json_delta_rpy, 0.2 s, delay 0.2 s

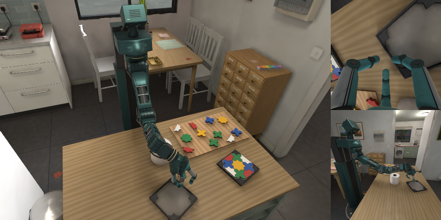R 745 43 52, 24 26 -94, -64 -68 -35, 35, tips 0 -26 153, 22 13 152, -22 13 152. Base. Camera 1186 -248 908, -72 29 -64, 35 94 3

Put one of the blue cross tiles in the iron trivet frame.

{"arm": {"position": {"x": -0.2, "y": 0.7, "z": -8.4}}}
